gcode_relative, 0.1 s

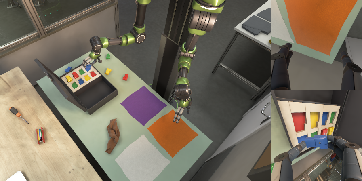R 511 -353 1001, 61 -19 -77, 79 14 59, 52, tips 0 -35 145, 12 34 146, -12 35 146. L 282 427 980, 33 34 -88, -94 6 -33, 126, tips 0 75 145, 12 -74 147, -12 -74 147. Base. Camera 898 581 2084, -39 -39 -83, -74 67 3

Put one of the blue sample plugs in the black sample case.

T1 G91 G1 X5.5 Y2.1 Z0.1 A-1.9 B1.5 C3.3 S37.6
